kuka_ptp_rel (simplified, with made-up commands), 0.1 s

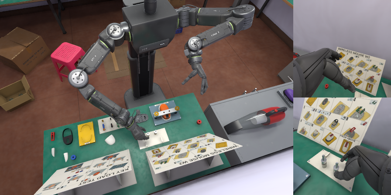R joints 69 60 -102 96 58 -15 63, 539 -218 60, -1 50 -87, 100 3 0, 21, tips 13 16 104, 13 62 105, 5 37 63, -9 34 56, -18 33 50. L joints 115 40 -105 133 43 -73 154, 502 35 370, 42 -62 -66, -85 -53 -5, 81, tips 13 10 103, 18 -89 104, 3 -89 105, -11 -90 102, -24 -88 86. Torso joints 786. Base. Camera 823 -335 1028, -46 19 -87, 37 93 0

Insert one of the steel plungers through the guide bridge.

R: PTP_REL {A1 -0.70, A2 -0.33, A3 0.47, A4 -0.28, A5 -0.80, A6 0.02, A7 0.51}
R: GRIP(20.8)
